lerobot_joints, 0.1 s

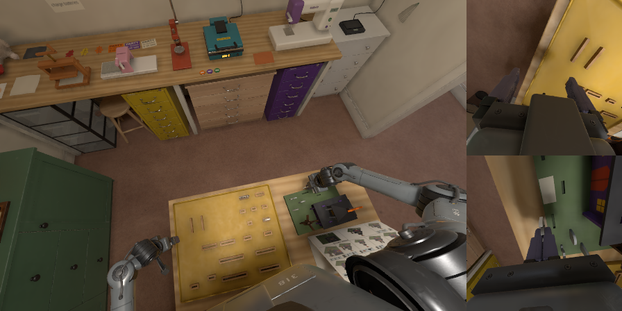R joints -8 61 -41 80 -37 -21 -3, 217 -486 95, 0 0 -100, -99 15 0, 6. L joints -25 19 3 103 -58 -67 65, 241 300 158, 0 0 -100, 7 -100 0, 93. Torso joints 723. Base. Head -23 69. Camera 211 -22 1050, 33 -14 -93, -39 -92 0
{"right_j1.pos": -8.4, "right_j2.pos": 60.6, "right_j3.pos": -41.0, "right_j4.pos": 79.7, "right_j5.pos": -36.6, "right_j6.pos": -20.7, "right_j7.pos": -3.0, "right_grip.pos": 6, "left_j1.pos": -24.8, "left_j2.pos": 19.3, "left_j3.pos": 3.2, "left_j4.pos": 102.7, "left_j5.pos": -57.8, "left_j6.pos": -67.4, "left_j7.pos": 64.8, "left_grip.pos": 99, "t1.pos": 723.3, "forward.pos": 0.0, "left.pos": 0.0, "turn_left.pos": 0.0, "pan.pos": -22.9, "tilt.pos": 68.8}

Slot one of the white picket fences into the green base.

{"right_j1.pos": -9.4, "right_j2.pos": 62.4, "right_j3.pos": -41.0, "right_j4.pos": 73.3, "right_j5.pos": -34.7, "right_j6.pos": -13.6, "right_j7.pos": -7.3, "right_grip.pos": 0, "left_j1.pos": -24.8, "left_j2.pos": 19.3, "left_j3.pos": 3.2, "left_j4.pos": 102.7, "left_j5.pos": -57.8, "left_j6.pos": -67.5, "left_j7.pos": 64.8, "left_grip.pos": 99, "t1.pos": 723.3, "forward.pos": -0.1, "left.pos": 0.2, "turn_left.pos": 0.0, "pan.pos": -22.9, "tilt.pos": 68.8}
